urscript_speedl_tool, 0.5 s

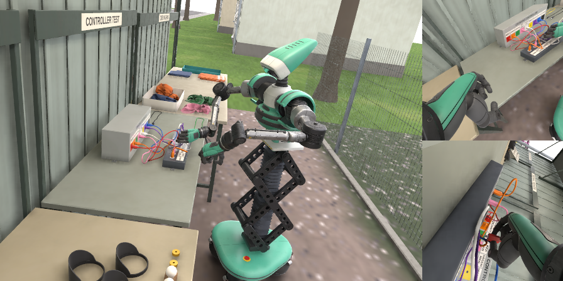R -107 738 1837, -94 27 20, -22 -8 -97, 1, tips 13 35 106, 18 56 109, 6 46 62, -10 44 55, -23 42 50. L 81 605 1287, 9 95 29, 96 -1 -27, 12, tips 17 -28 106, 17 -66 108, 7 -44 74, -9 -40 66, -21 -39 60. Base. Camera 1646, 5 36 93, 99 -13 0

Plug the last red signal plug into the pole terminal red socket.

speedl(in_tool([-0.002, -0.014, -0.005, 0.00, 0.00, 0.00]), a=5) # right
rq_move(255) # right
set_thumb([0.000, -0.005, 0.004]) # right
set_index([-0.001, 0.004, 0.004]) # right
set_middle([0.000, 0.000, 0.002]) # right
set_ring([0.000, 0.000, 0.000]) # right
set_little([0.001, 0.000, 0.003]) # right
speedl(in_tool([0.000, 0.000, 0.000, 0.00, 0.00, 0.00]), a=5) # left
rq_move(223) # left
set_thumb([0.000, 0.000, 0.000]) # left
set_index([0.000, 0.000, 0.000]) # left
set_middle([0.000, 0.000, 0.000]) # left
set_ring([0.000, 0.000, 0.000]) # left
set_little([0.000, 0.000, 0.000]) # left
set_base([0.000, 0.000, 0.000])
